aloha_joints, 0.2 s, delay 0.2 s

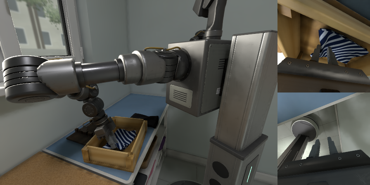R joints 118 27 -120 122 -68 19 -32, 426 -221 183, -12 -8 -99, 54 -84 0, 26. L joints 103 89 -131 133 -67 4 5, 214 416 42, -22 -31 -93, 82 -58 0, 23. Torso joints 704. Base. Camera -296 565 456, 83 -48 -29, -50 -86 -2
[1.803, 1.548, -2.282, 2.315, -1.168, 0.074, 0.086, 0.21, 2.062, 0.472, -2.096, 2.134, -1.179, 0.338, -0.562, 0.24, 0.704, 0.000, 0.000, 0.000]

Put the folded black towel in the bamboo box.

[1.816, 1.564, -2.268, 2.320, -1.191, 0.096, 0.084, 0.32, 2.062, 0.472, -2.096, 2.134, -1.179, 0.338, -0.561, 0.24, 0.704, 0.000, 0.000, 0.000]
